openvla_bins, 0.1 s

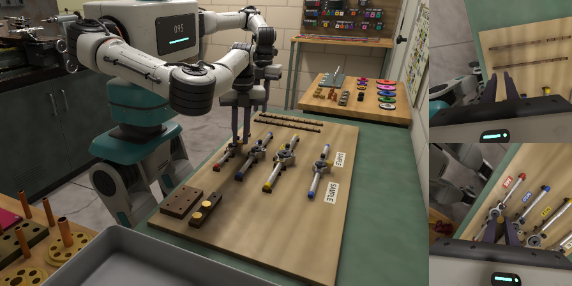R 79 -10 963, 1 89 45, 100 -3 4, 20. L 172 -130 1171, 0 90 45, 90 19 -39, 21. Base. Camera 483, 0 -90 -45

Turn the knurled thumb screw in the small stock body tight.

128 127 128 128 133 131 70 128 128 128 128 128 128 42 128 128 128
